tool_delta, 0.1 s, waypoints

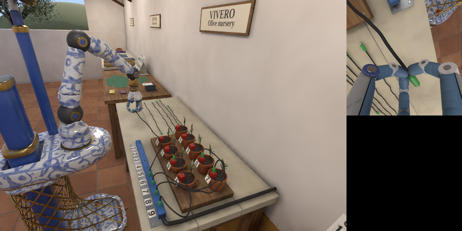R -227 512 1054, 1 100 -1, -86 2 52, 1, tips 0 -1 131, 11 9 131, -10 5 130. Base. Camera 680, 1 45 89, 100 -3 0

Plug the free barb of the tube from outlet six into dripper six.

R579438401515510495499t500510492i486490490m511494491 B500500500
